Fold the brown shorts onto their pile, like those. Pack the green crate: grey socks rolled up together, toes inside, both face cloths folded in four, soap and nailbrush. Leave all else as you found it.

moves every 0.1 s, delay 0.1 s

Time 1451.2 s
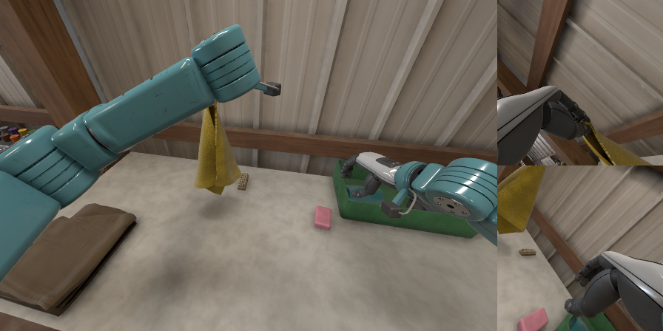C538 R569586340492593537481463591038t516520624i521573625m504573626e628577253 L482535365474577559523564427000t514462625i523449626m504448626e435544301 E498538

hold
hold
hold
hold
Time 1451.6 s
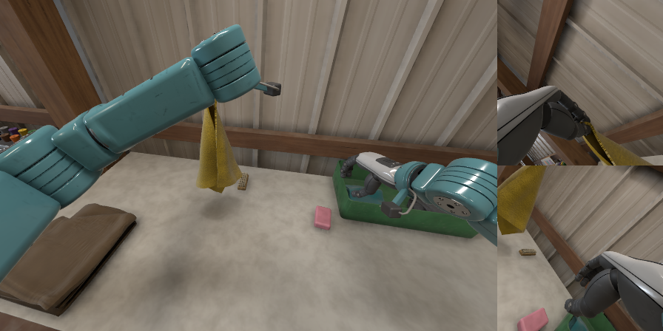C538 R569586340492593536481463591038t516520624i521573625m504573626e628577253 L482535365474577559523564427000t514462625i523449626m504448626e435544301 E498538

hold
hold
hold
hold
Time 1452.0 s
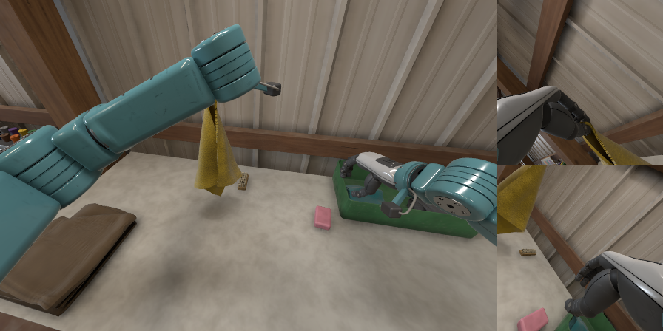C538 R569586340492593537481463591038t516520624i521573625m504573626e628577253 L482535365474577559523564427000t514462625i523449626m504448626e435544301 E498538

hold
hold
hold
hold
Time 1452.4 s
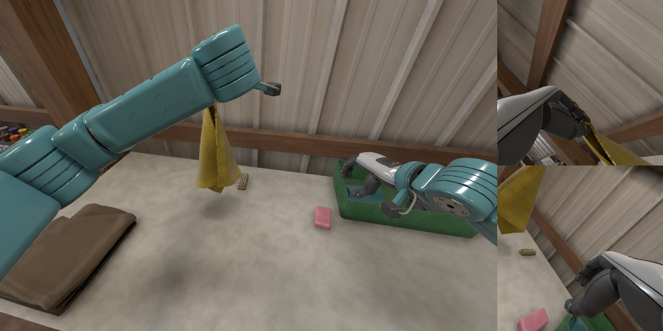C538 R569586340492593536481463591038t516520624i521573625m504573626e628577253 L482535365474577559523564427000t514462625i523449626m504448626e435544301 E498538

hold
hold
hold
hold
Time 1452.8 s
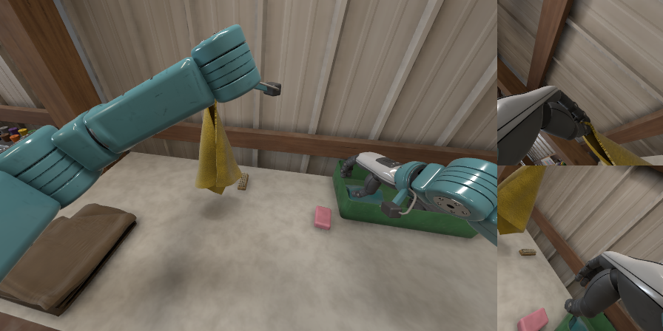C538 R569586340492593536481463591038t516520624i521573625m504573626e628577253 L482535365474577559523564427000t514462625i523449626m504448626e435544301 E498538

hold
hold
hold
hold
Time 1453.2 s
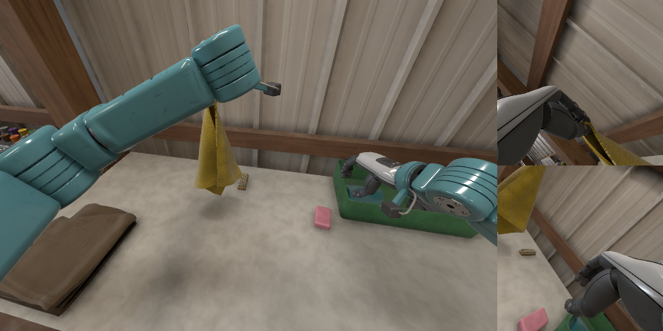C538 R569586340492593537481463591038t516520624i521573625m504573626e628577253 L482535365474577559523564427000t514462625i523449626m504448626e435544301 E498538

hold
hold
hold
hold
R497499500500501502500i500499500m500499500
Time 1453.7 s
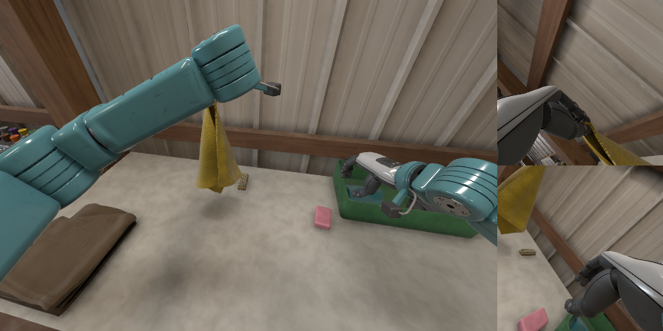C538 R569586340492593537481463591038t516520624i521573625m504573626e628577253 L482535365474577559523564427000t514462625i523449626m504448626e435544301 E498538

R492498501499502504500t500504499i500497499m500498499
R485495502498503507500t499501500i500498500m500498500
R478494503498505511500t500502500i500498500m500499500
R472492503498506514500t500506499i500496499m500497499
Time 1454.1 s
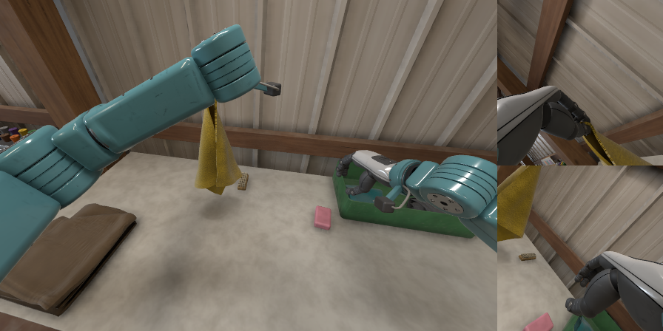C538 R563585340484592535489463592034t515522624i521571625m504572625e623582258 L482535365473577558523564427000t514462625i523449626m504448626e435544301 E498538

R469491503497507516500t500501500i500499500m500499500
R468491504496507517500t500499500i500502500m500501500
R467491504497507517500t500497501m500501501
R467491504497508517500
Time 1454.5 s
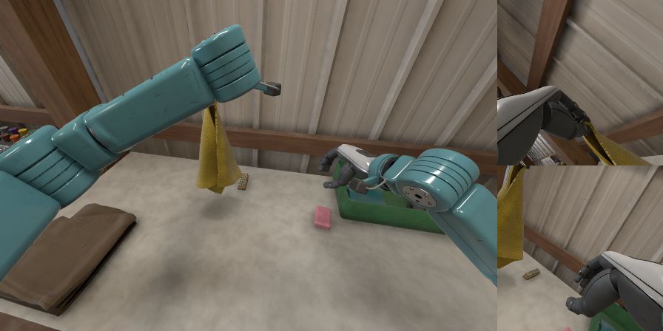C538 R549581342466588533507467594033t515523624i521571625m504571625e612589267 L482535365473577558523564427000t514462625i523449626m504448626e435543301 E498538

R467491503497508517500
R468490503498507517500
R468490503499507517500t500502500i500499500m500498499
R470490504500507517500t500503499
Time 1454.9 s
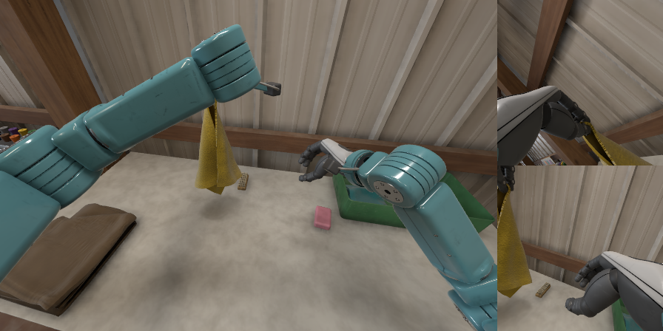C538 R535576343449578535525474593033t515523624i521572625m504571625e598595274 L482535365473577558523564427000t514462625i523449626m504448626e435543301 E498538

R472490504501508517500t500507499i500497500m500497499
R474489504502508517500t500499500i500501500m500501500
R475488504504507517500t500503500i500498500m500499500
R476488504505507516500t500498501i500499501m500500501e473511498
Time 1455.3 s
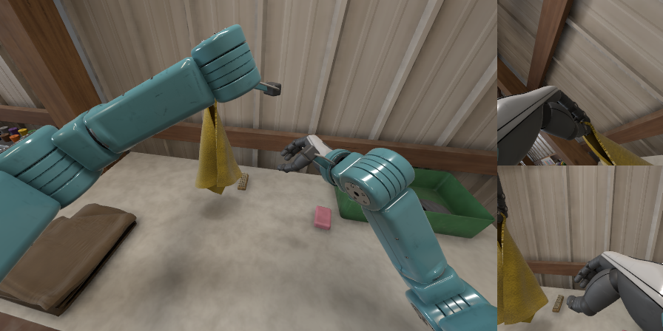C538 R523571345436563544540480589029t515526624i521570625m504569625e585601275 L482535365473577558523564427000t514462625i523449626m504448626e435543301 E498538

R477488504506508516500t500502500i500498500m500499500e472511497
R477488504506508516500t500498500i500499500m500501500e471511496
R477488504506508516500i500501500e474508497
R477487504506508516500i500501500e479503500
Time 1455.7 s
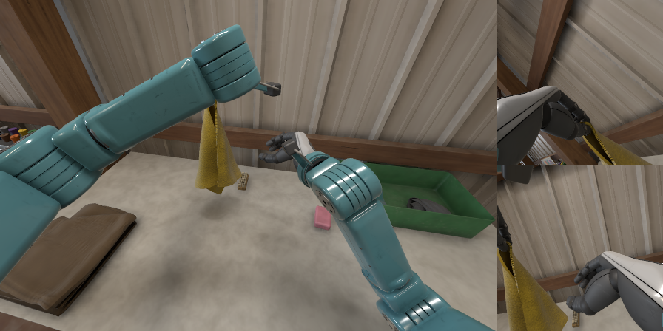C538 R513565348429543556555484582029t515525624i521569625m504570625e574605274 L482535365473577558523564427000t514462625i523449626m504448626e435543301 E498538

R477488504506508516500e482501502
R477488505506507516500e482500503
R477488505507507516500e482499503
R478488506508506516500e483498504
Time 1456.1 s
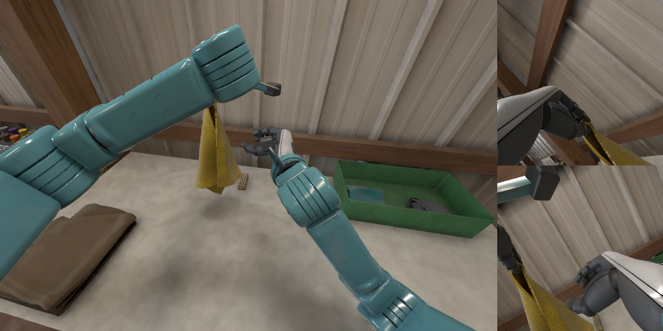C538 R503559350428521566566491574030t515525624i521569625m504570625e566605275 L482535365473577558523564427000t514462625i523449626m504448626e435544301 E498538

R478488507509506516500e483497504
R479487509510505516500e483496505
R480487509511505515500e480496503
R482490508510504513500e482495504
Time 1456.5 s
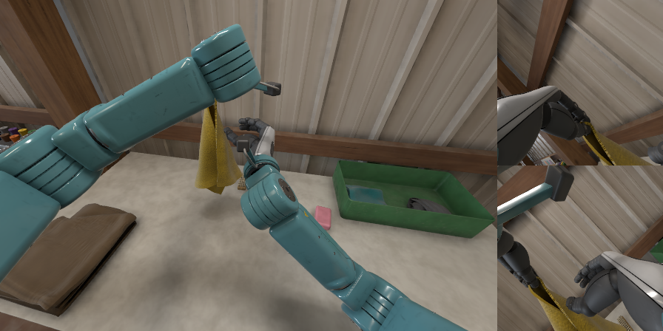C538 R495553354432495573573496568030t515525624i521569625m504570625e558603277 L482535365473577558523564427000t514462625i523449626m504448626e435543301 E498538

R484491507508504511500e486492507
R488493505506503508500e492491508
R493496503504501505500e496493506
R497498501e499497504
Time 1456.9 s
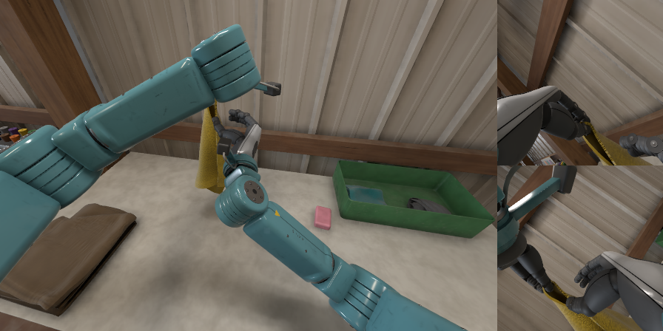C538 R489549356437480575576499565030t515525624i521569625m504570625e554600280 L482535365474577559523564427000t514462625i523449626m504448626e435544301 E498538

R499499501500500501500e500499502
hold
R500500500
hold
hold
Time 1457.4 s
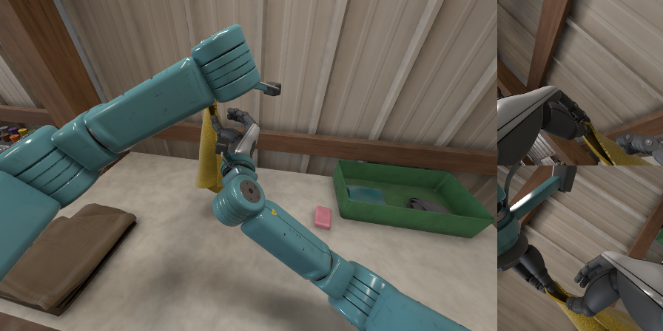C538 R489549356437479575576500565030t515525624i521569625m504570625e554600280 L482535365474577559523564427000t514462625i523449626m504448626e435543301 E498538

R500499501e503496504
R499498503e504494507
R499498504e503493508
R499498505e502493507
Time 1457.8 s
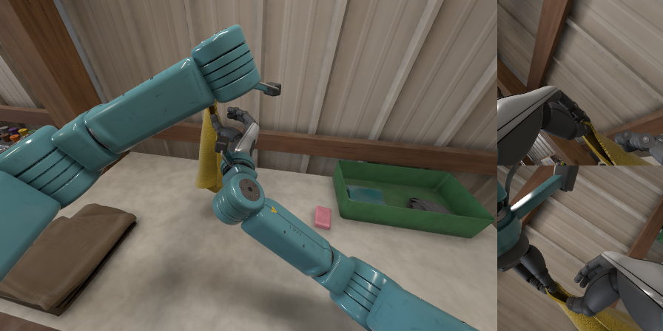C538 R489549357437479575576500565030t515525624i521569625m504570625e555598282 L482535365474577558523564427000t514462625i523449626m504448626e435544301 E498538

R498497505e500494506
R498497505e498496504
R498497505e497497503
R498497505e498496504
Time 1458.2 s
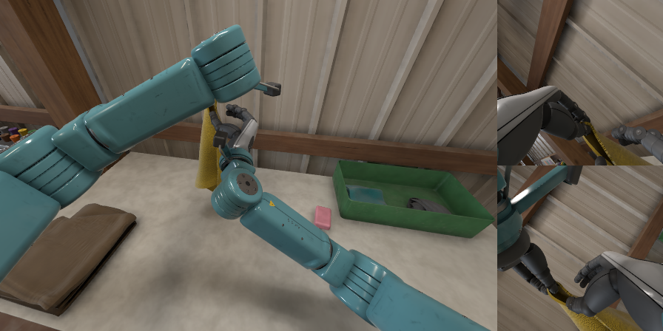C538 R488547359437479575576500565030t515525624i521569625m504570625e555596284 L482535365473577558523564427000t514462625i523449626m504448626e435544301 E498538

R498498505e500495505
R499499505e501494505
R499498506e501494505
R499499506e500495504
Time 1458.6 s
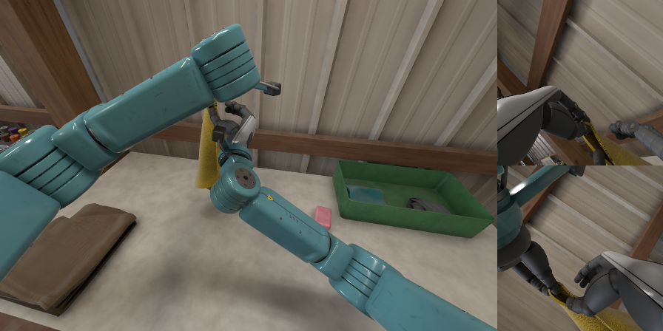C538 R487546362437479575576500565030t515525624i521569625m504570625e555594286 L482535365474577559523564427000t514462625i523449626m504448626e435543301 E498538

R499500506
R500500505
R500500506
R500500506500501500500
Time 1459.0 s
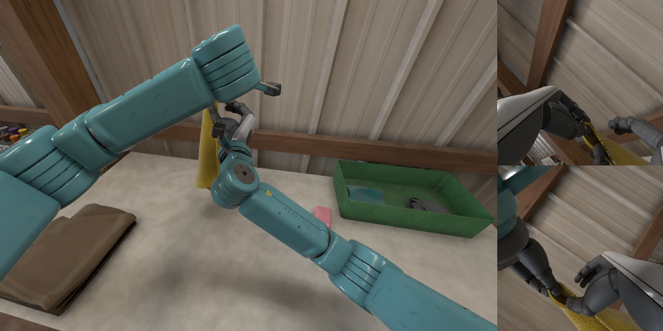C538 R487546364437479575576500565030t515525624i521569625m504570625e555593287 L482535365474577559523564427000t514462625i523449626m504448626e435544301 E498538

R500499506
R500499506
R500500506
R500500505
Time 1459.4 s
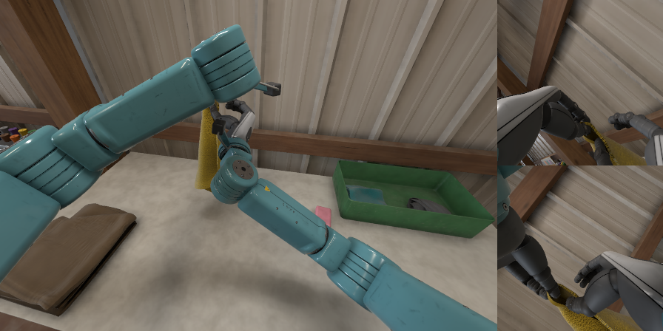C538 R487546367437479575577500564030t515525624i521569625m504570625e554592288 L482535365473577559523564427000t514462625i523449626m504448626e435544301 E498538

R500500504
R499500503
R499500502
hold
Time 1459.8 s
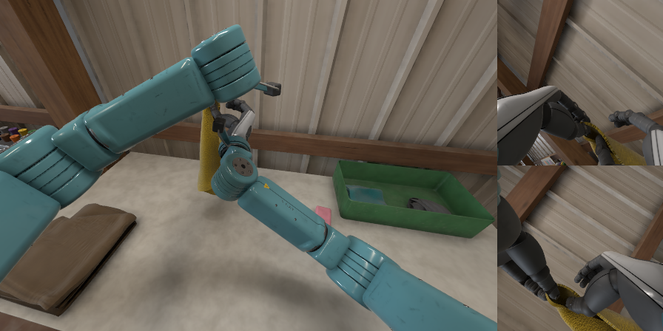C538 R487546368437479575577500564030t515525624i521569625m504570625e553591288 L482535365473577559523564427000t514462625i523449626m504448626e435544301 E498538

hold
hold
hold
hold
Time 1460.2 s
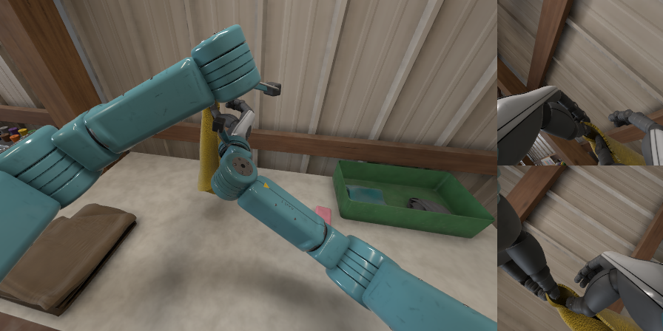C538 R487546368437479575577500564030t515525624i521569625m504570625e553591288 L482535365473577559523564427000t514462625i523449626m504448626e435544301 E498538

hold
hold
hold
hold
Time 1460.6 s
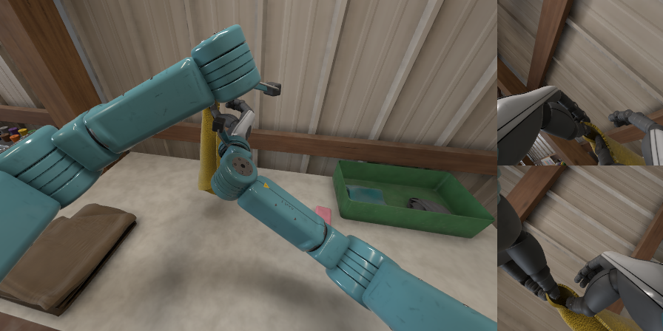C538 R487546368437479575577500564030t515525624i521569625m504570625e553591288 L482535365474577559523564427000t514462625i523449626m504448626e435544301 E498538

hold
hold
hold
hold
